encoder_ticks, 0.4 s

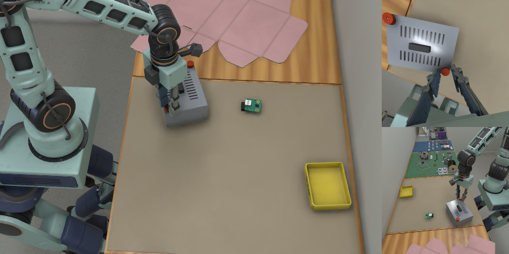R joints -45 -6 -24 136 -3 49 -20, 302 98 91, 0 0 -100, 69 -73 0, 29. Torso joints 238. Base. Camera 417 -712 1176, -4 56 -82, 100 6 -1
1537,1980,1778,3595,2010,2610,1820,29,238,0,0,2048

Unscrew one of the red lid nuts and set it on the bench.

1599,1984,1834,3592,2022,2611,2402,29,238,0,0,2048
